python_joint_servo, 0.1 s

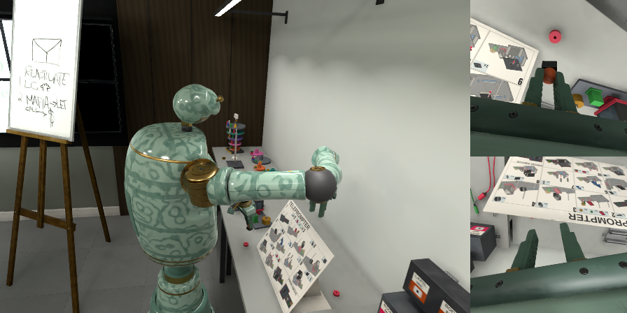R joints 106 39 -103 95 131 -101 75, 488 -194 359, 0 0 -100, -20 98 0, 34. L joints 28 29 -59 117 62 -119 109, 363 123 126, 26 2 -97, -9 100 0, 16. Torso joints 414. Base. Camera -153 -986 919, 34 88 -35, 94 -34 4
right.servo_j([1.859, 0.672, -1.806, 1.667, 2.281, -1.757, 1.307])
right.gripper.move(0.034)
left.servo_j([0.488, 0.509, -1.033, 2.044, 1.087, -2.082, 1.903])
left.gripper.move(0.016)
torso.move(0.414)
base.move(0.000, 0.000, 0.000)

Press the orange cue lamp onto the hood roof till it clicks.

left.servo_j([0.483, 0.614, -0.934, 2.064, 1.155, -2.074, 1.948])
left.gripper.move(0.001)
